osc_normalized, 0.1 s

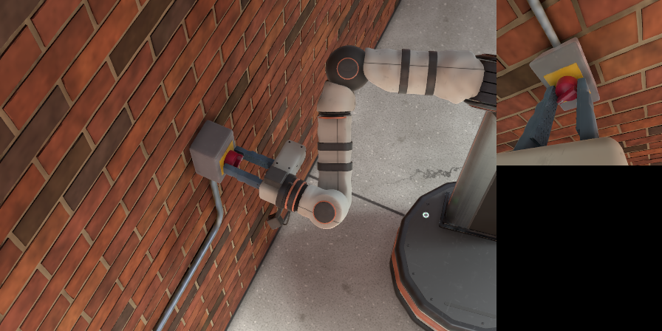R 311 -610 1038, -17 -99 0, 98 -17 11, 34. Camera 907 -303 2280, -43 -20 -88, -30 95 -6

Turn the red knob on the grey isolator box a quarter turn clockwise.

[-0.001, 0.000, 0.009, -0.015, -0.116, 0.000, 1.00]
